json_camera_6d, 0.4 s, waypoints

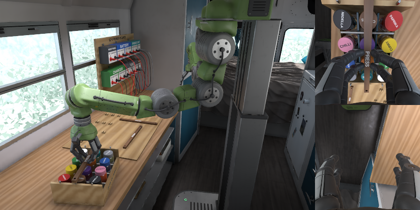R 250 -164 1691, 0 93 36, -99 -5 11, 126, tips 18 -74 147, 18 74 147, -18 74 147, -18 -74 147. L -274 205 875, -1 93 37, -100 -4 7, 11, tips 18 13 146, 18 -14 146, -18 -14 146, -18 13 146. Base. Camera 634, 0 -93 -37
{"right": {"position": [0.250, -0.164, 1.691], "rotation": [-0.119, 0.360, -0.926, -0.993, -0.046, 0.109], "gripper": 0.126, "thumb": [0.018, -0.074, 0.147], "index": [0.018, 0.074, 0.147], "middle": [-0.018, 0.074, 0.147], "ring": [-0.018, -0.074, 0.147]}, "left": {"position": [-0.274, 0.205, 0.875], "rotation": [-0.081, 0.366, -0.927, -0.997, -0.039, 0.072], "gripper": 0.011, "thumb": [0.018, 0.013, 0.146], "index": [0.018, -0.014, 0.146], "middle": [-0.018, -0.014, 0.146], "ring": [-0.018, 0.013, 0.146]}, "base": [0.000, 0.000, 0.000]}

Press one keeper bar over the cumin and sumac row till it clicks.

{"right": {"position": [0.250, -0.164, 1.691], "rotation": [-0.119, 0.359, -0.926, -0.993, -0.046, 0.109], "gripper": 0.126, "thumb": [0.018, -0.074, 0.147], "index": [0.018, 0.074, 0.147], "middle": [-0.018, 0.074, 0.147], "ring": [-0.018, -0.074, 0.147]}, "left": {"position": [-0.274, 0.211, 0.879], "rotation": [-0.081, 0.362, -0.929, -0.997, -0.042, 0.070], "gripper": 0.000, "thumb": [0.018, 0.002, 0.142], "index": [0.018, 0.002, 0.140], "middle": [-0.018, 0.000, 0.141], "ring": [-0.018, -0.002, 0.140]}, "base": [0.000, 0.000, 0.000]}
